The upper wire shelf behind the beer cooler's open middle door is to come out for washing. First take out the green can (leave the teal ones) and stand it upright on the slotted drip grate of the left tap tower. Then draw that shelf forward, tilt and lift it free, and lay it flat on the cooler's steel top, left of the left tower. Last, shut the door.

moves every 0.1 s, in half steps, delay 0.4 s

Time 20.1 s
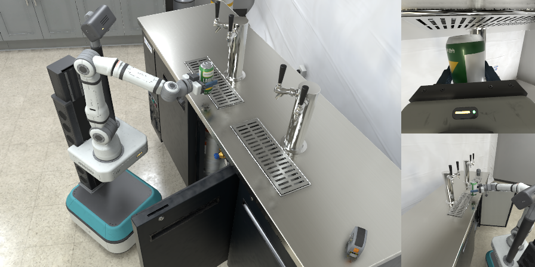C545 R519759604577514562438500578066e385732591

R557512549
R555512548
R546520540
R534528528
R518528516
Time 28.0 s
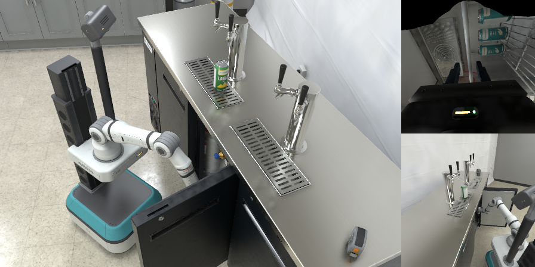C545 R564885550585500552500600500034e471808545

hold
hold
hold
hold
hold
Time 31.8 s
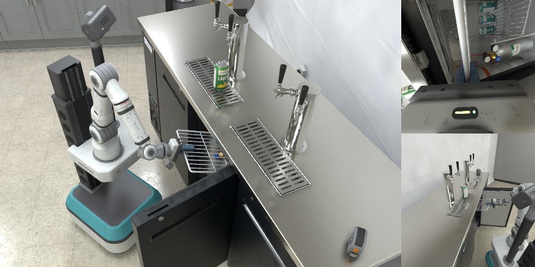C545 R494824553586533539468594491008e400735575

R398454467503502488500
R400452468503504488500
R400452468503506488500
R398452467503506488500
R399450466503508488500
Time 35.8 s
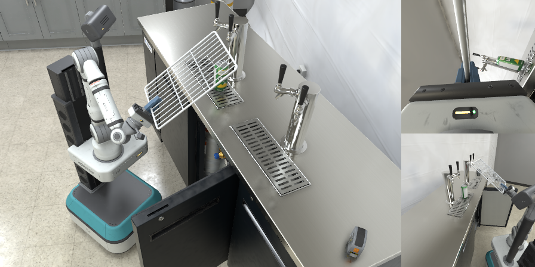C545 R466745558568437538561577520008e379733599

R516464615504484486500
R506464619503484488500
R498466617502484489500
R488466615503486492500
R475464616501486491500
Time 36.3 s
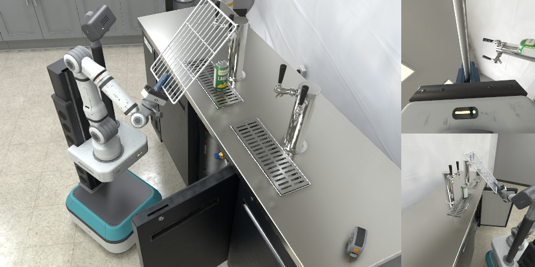C545 R472735585552426542567566534008e369734599

R467466614500486493500
R458468613499486494500
R452470609499488497500
R443474608497488498500
R438478605494486499500
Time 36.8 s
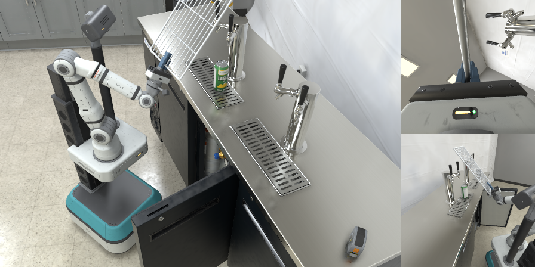C545 R470727614543422545566562543008e358736592

R433484604493486500500
R433492604492486505500
R436508607488488509500
R442520605483488513500
R457534600481490516500
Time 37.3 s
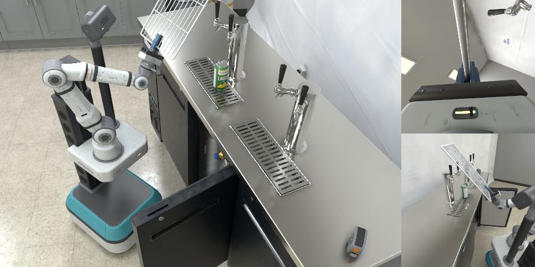C545 R457721640541425552559566547008e349741575

R473544594478492520500
R486550588476494520500
R491552579476496520500
R494552571477498519500
R498556567477498521500
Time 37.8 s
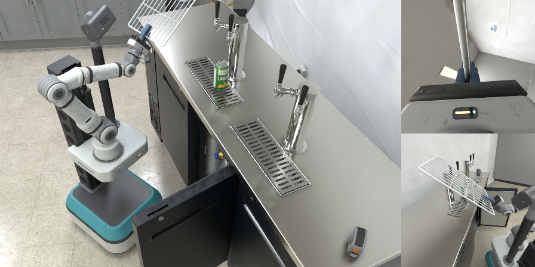C545 R444727665548442566543581540008e358743557

R501560567477496521500
R502564562478496520500
R501576559480496518500
R499588556480496518500
R496590545485496512500
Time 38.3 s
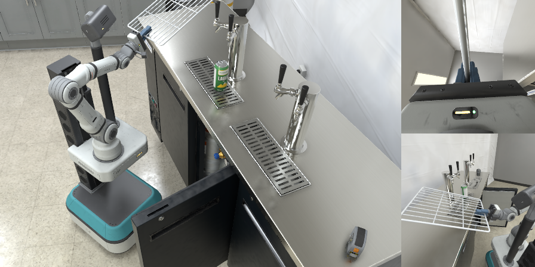C545 R443743684558476578518597517008e369740558

R493586531491498506500
R494576513
R496564502504500498500
R498550499
R498536499503500502540
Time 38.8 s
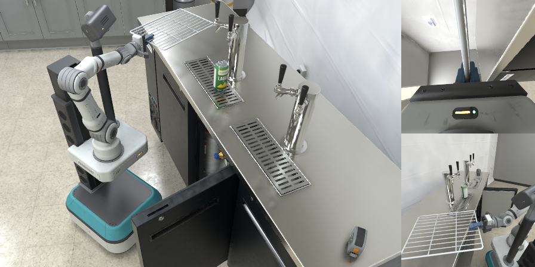C545 R444765698557505582499600495008e376735569

R500518500503500502540
R500508500500500500540
R501500498498500499540
R500500500500500500540
R498498499500500500540
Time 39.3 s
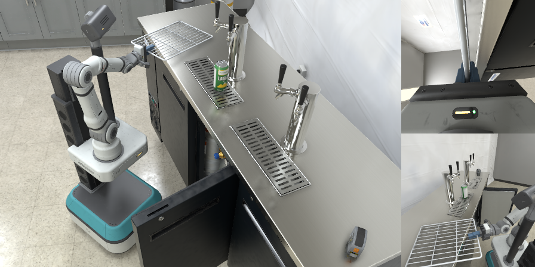C545 R443779699556506583496600496015e378734574

R498500499500500500531
hold
hold
hold
hold
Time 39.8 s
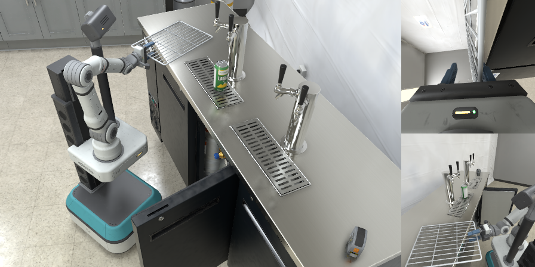C545 R443780699556505583496600496062e378734574

R500506500
R500514500
R500518500
R500516500
hold
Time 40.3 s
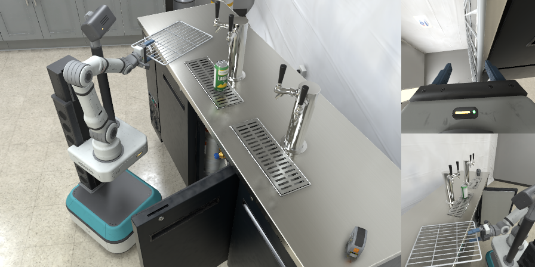C545 R443780699556505583496600496080e378734575

hold
hold
hold
hold
R503502499
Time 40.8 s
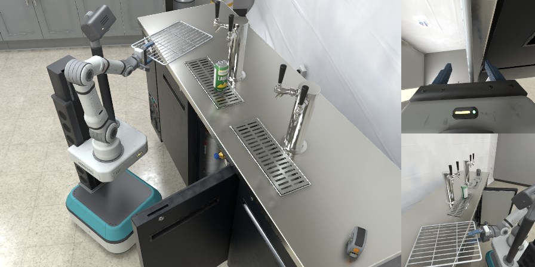C545 R443783699556506583496600496080e379734576

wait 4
R501502498498502499500
R507504493493502500500
R511506486485504505500
R514506478480504509500
R510508473475500513500
R500506469473494514500
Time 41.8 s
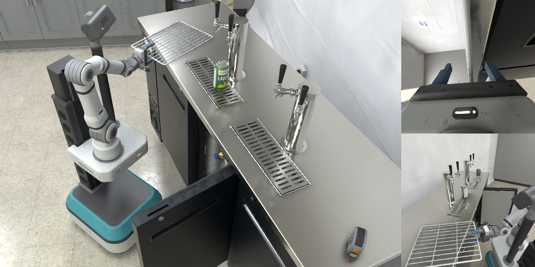C545 R443784699557506582497600495080e379734576

R486500470474488515500
R471492475477482514500
R459484479482476515500
R449476483487472513500
R450472486492472509500
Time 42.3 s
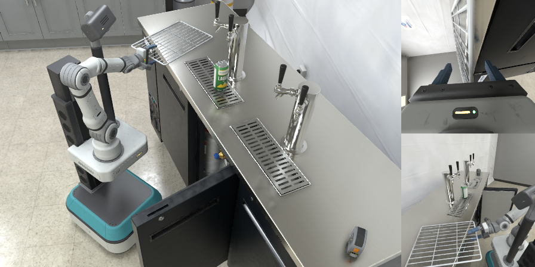C545 R445786693554527579488596475080e373736568

R456470492497474505500
R466478493500482504500
R480486497501490503500
hold
hold
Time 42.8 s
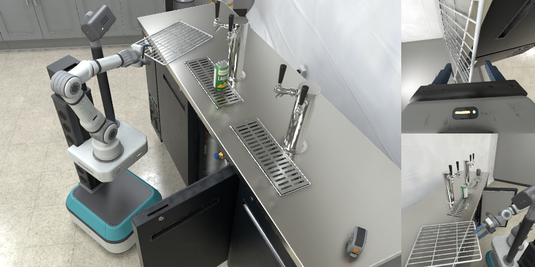C545 R434780688533542585486591460080e366739560

hold
R502486508
R508474517
R524476534
R538486545
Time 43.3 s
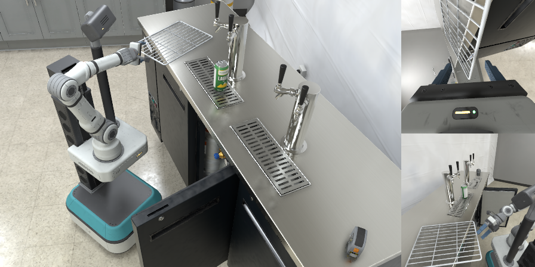C545 R431778687527542587487591460080e364740559

R550494557
R553498559
R553498559
R551494555
R547496553
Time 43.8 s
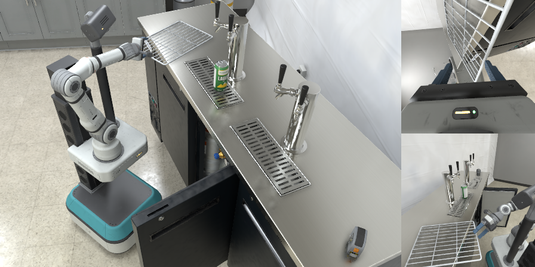C545 R436774694527543586487591459080e370736569

R545498549
R543500548
R545500549
R546502552
R544502551
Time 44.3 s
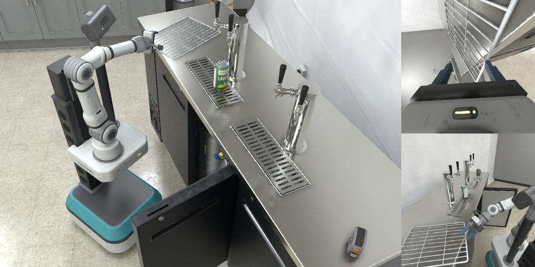C545 R448773708527543586487590459080e380733584

R544504551
R543504548
R538504542
R528504534
R517504522
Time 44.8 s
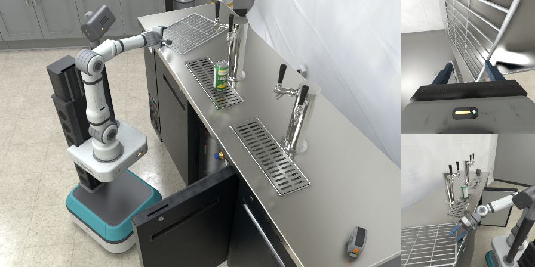C545 R459772720527543586487590459079e390733597

hold
R503504507
hold
R500502500
R498494485
